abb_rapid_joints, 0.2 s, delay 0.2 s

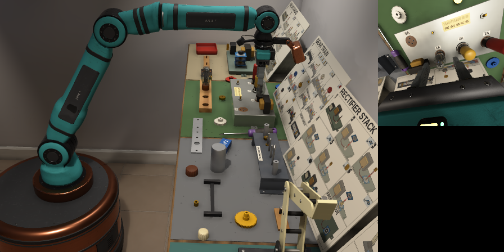R joints 22 23 67 0 89 3, 828 -312 984, 0 0 -100, 43 90 0, 57. Camera 67 -1564 1626, 30 80 -51, 94 -35 1
MoveAbsJ [22.2,23.1,67.1,0.0,89.5,3.4], vmax, fine, tool0;
g_MoveTo 57.5;

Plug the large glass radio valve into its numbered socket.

MoveAbsJ [17.0,13.7,77.5,0.0,88.5,20.5], vmax, fine, tool0;
g_MoveTo 62.2;
